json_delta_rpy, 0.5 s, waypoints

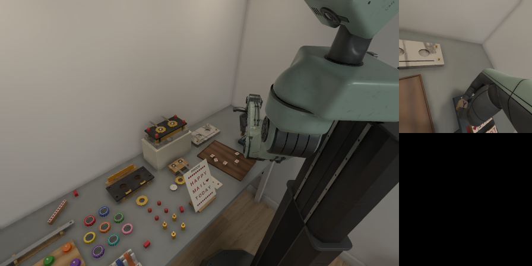R -14 -662 112, -1 28 -96, -9 -96 -28, 9, tips 19 36 148, 21 74 150, 8 54 75, -13 52 67. Base. Camera 328 411 931, -5 -79 -62, -100 2 5

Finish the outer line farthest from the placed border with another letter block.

{"arm": {"position": {"x": -45.0, "y": 1.0, "z": -5.0}, "rotation": {"roll": -5.6, "pitch": -2.4, "yaw": 32.1}, "grip": 0.00, "thumb": {"thumb_x": 3.0, "thumb_y": 13.0, "thumb_z": -3.0}, "index": {"index_x": 1.5, "index_y": -11.5, "index_z": -3.2}, "middle": {"middle_x": 0.0, "middle_y": 0.0, "middle_z": -0.1}, "ring": {"ring_x": 0.0, "ring_y": 0.0, "ring_z": -0.1}}, "base": {"forward": 0.3, "left": 0.0, "turn_left": 0.0}}
